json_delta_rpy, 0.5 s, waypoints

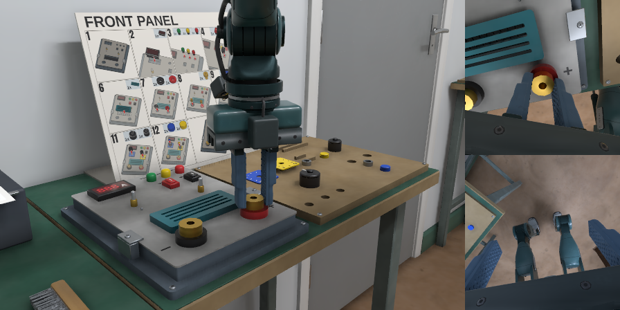R 412 -63 270, 0 0 -100, 0 -100 0, 110. L 188 477 44, 0 0 -100, 13 -99 0, 25. Base. Camera -338 581 269, 94 -14 -30, -15 -99 -1

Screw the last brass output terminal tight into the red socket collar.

{"right": {"position": {"x": 0.1, "y": 0.2, "z": 0.1}}, "left": {"position": {"x": 0.3, "y": 0.9, "z": 0.1}, "rotation": {"roll": 0.0, "pitch": 0.0, "yaw": -1.4}, "grip": 0.37}, "base": {"forward": -0.1, "left": -0.1, "turn_left": 0.0}}
